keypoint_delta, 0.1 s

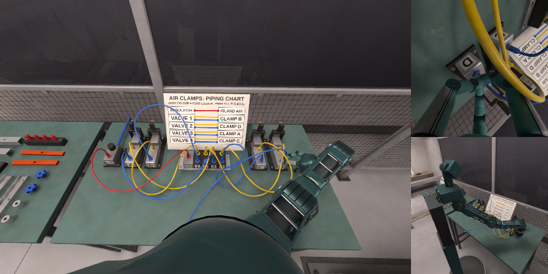R 380 669 402, -39 70 59, -37 -71 59, 0, tips 0 1 147, 10 6 150, -10 6 151. Base. Head 13 51. Camera 750, 0 78 63, 100 0 0

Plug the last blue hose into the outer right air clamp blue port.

R500506501512525478487477519t500520484i467480469m534480468 B500500500 E500500
